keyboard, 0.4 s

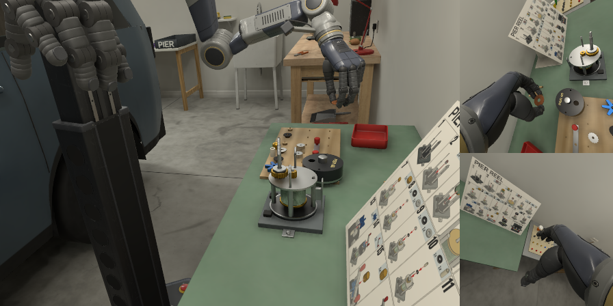R -142 40 284, 0 100 0, 88 0 -47, 96, tips 15 -12 123, 21 106 124, 4 106 125, -13 107 122, -28 104 102. L 239 241 786, 1 100 -2, -33 2 94, 21, tips 14 -28 124, 24 -65 125, 6 -64 125, -10 -41 62, -22 -40 56. Base. Camera 1288, -3 42 91, 100 8 0

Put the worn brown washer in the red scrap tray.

L> d43 f21 w50 q17 x15
